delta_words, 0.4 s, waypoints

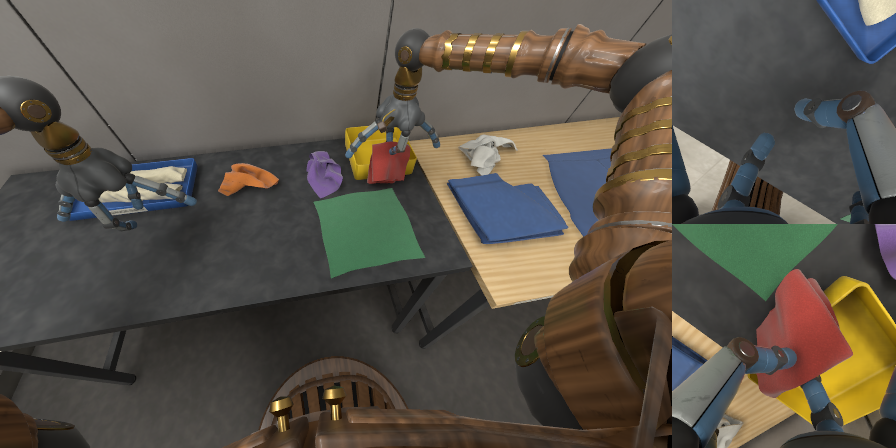R 179 532 658, 1 100 -4, -17 5 98, 0, tips 0 5 169, 140 0 160, 2 20 182, -140 0 160. L -505 511 401, 0 100 -1, -17 0 99, 40, tips 0 30 179, 146 0 158, 0 -30 179, -146 0 157. Base. Head -10 54. Camera 645, 0 81 58, 100 0 0

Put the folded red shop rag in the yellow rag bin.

R left 15 down 37 away 80 tipnear 6 tipright 1 open 1t500505497i500500500m498490496r500500500 L right 0 tipaway 0t500500500i499500500m500500500r500500500 B500500500
